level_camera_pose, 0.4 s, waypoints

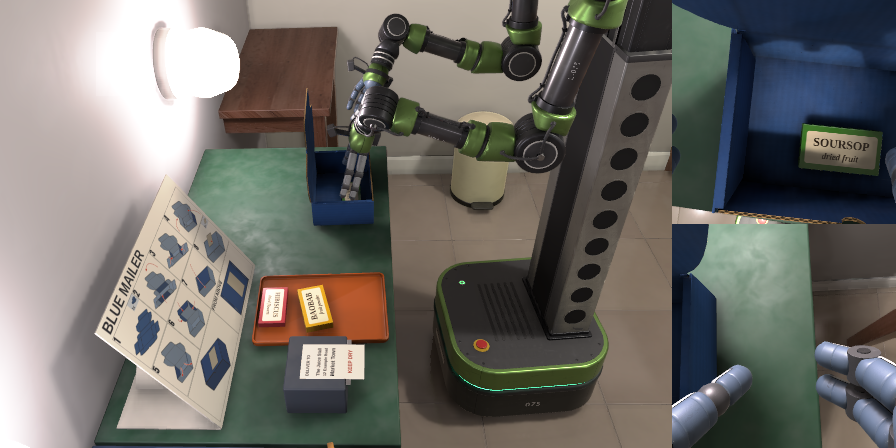R 14 818 1474, -50 87 -1, -1 0 100, 39, tips 0 -29 145, 12 28 146, -12 28 147. L -10 840 1199, -32 95 -4, -2 3 100, 126, tips 0 75 146, 12 -74 147, -12 -74 147. Base. Camera 953, -3 64 77, 100 5 0
R504704619450587499499500600039t500500500i500500500m500500500 L497710550468595496498503600126t500500500i500500500m500500500 B500500500

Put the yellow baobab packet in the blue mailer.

R504704618450587499499500600039 L494712506461592493491504599126t500501499m500500499
